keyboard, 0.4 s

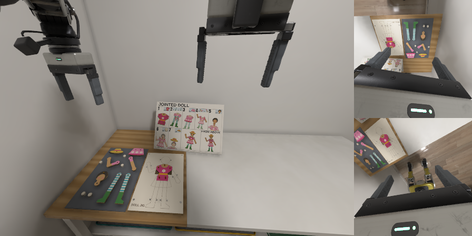R 108 46 256, 0 100 0, 95 0 -30, 110. L -281 123 361, 0 100 0, -95 0 30, 110. Base. Head 18 28. Camera 1330, 0 47 88, 100 0 0

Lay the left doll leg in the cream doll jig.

B 76 -4 -5.0
